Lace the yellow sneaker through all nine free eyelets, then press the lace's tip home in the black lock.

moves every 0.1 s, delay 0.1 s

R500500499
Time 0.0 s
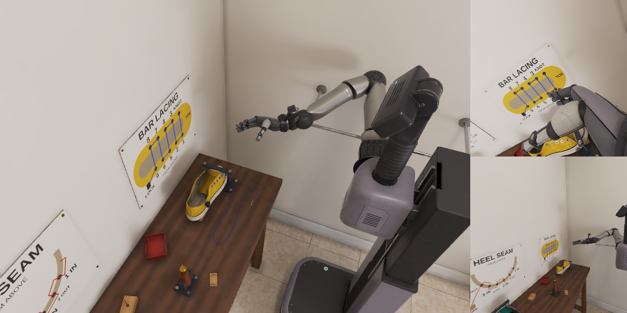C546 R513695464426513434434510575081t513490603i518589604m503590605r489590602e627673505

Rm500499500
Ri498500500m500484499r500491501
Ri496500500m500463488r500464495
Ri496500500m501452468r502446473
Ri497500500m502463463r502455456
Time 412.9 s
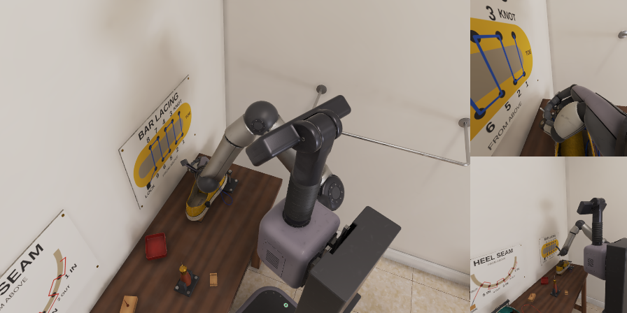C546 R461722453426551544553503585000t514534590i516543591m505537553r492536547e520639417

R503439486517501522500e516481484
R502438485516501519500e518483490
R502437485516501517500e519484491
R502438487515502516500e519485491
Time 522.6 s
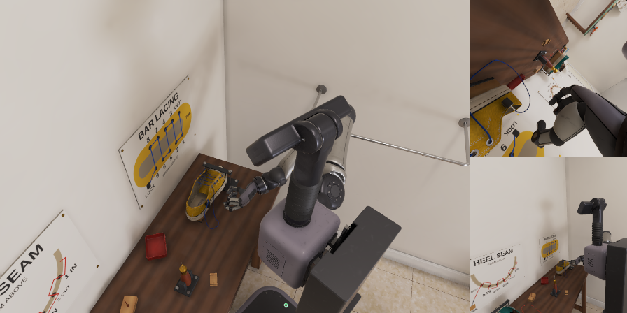C546 R492736424404518523477505403021t514516591i513563591m505536562r492534555e587673458

hold
hold
hold
hold
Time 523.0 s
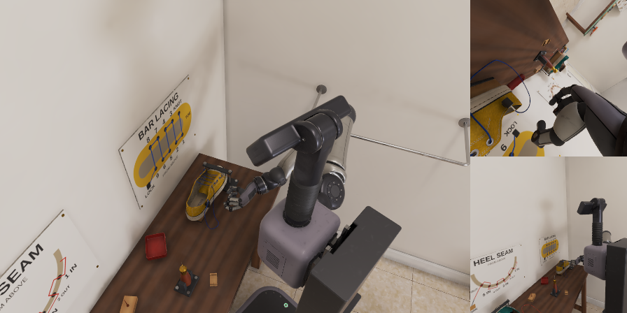C546 R492736424404518523477505403021t514516591i513563591m505536562r492534555e587673458

done
